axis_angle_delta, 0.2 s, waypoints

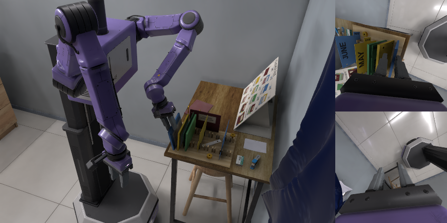R 298 -380 201, 0 0 -100, -94 35 0, 40. L 347 35 125, 41 1 -91, -91 -1 -41, 23. Base. Camera 659 -935 992, -26 75 -61, 94 33 1

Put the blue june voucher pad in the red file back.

left position: 0.5 -0.1 0.1; rotation: -0.04 1.00 0.00 8.5
base: 0.0 0.0 0.0
